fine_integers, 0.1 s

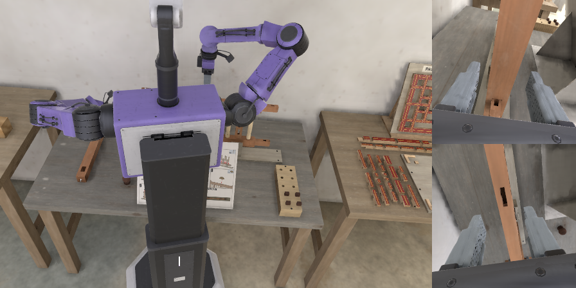R 393 -204 425, 1 0 -100, -97 26 -1, 50. L 476 109 197, -24 -94 -25, -97 24 1, 60. Base. Camera -830 92 1276, 69 -20 -69, -22 -97 7
39292,-20437,42541,-19157,24865,-76,5022,47597,10864,19665,11853,-15116,9135,5973,0,0,0

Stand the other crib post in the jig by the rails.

39292,-20472,42540,-19153,24862,-84,5022,47897,12037,19950,11827,-15115,9121,5973,2,0,-2
